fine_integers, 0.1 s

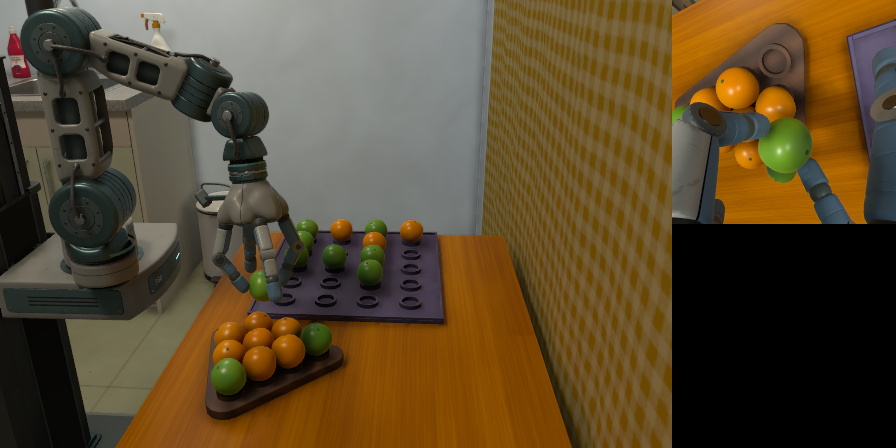R 427 -196 121, 9 -19 -98, 91 41 1, 42, tips 0 -30 157, 103 0 154, 0 31 157, -100 0 154. Base. Camera 650 -1096 580, -10 92 -37, 99 10 -3
42674,-19634,12094,16004,24794,-1665,4221,0,-2998,15728,10285,0,15360,0,3123,15747,-9973,0,15429,0,0,0

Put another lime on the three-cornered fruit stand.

38255,-19865,10933,14674,24837,-2121,2732,0,-2418,15545,10033,0,15496,0,2134,15406,-9780,0,15528,0,0,-3
